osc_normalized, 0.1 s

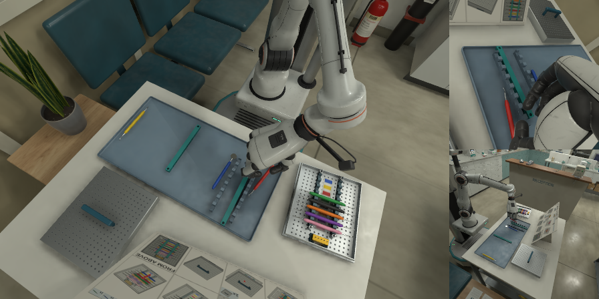R 559 153 52, -4 6 -100, 62 -78 -7, 9, tips 24 45 155, 25 88 157, 9 61 106, -14 58 93, -31 55 85. Base. Camera 853 142 682, -43 -18 -88, -45 89 4

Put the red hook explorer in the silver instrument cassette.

[-0.027, 0.004, 0.000, -0.016, -0.012, -0.186, 0.87, 0.000, 0.000, 0.000, 0.000, 0.000, 0.000, 0.000, 0.000, 0.000, 0.000, 0.000, 0.000, 0.000, 0.000, 0.000, 0.000, 0.000, 0.000]
